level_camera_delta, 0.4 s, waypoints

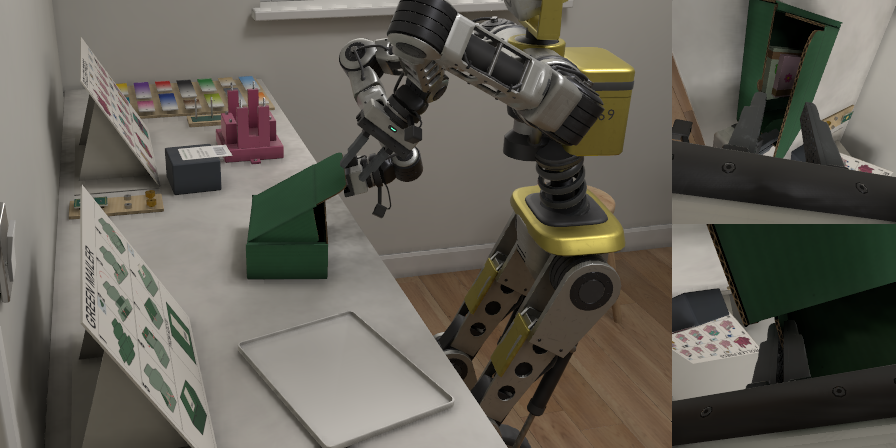R -49 695 1673, -97 26 -1, 0 -7 -100, 2. L 43 600 1541, -61 80 -2, -79 -61 -3, 34. Base. Camera 792, 1 42 91, 100 -1 0

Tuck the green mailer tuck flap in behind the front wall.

R500501500500500500522 L481527499499501515501 B500500500
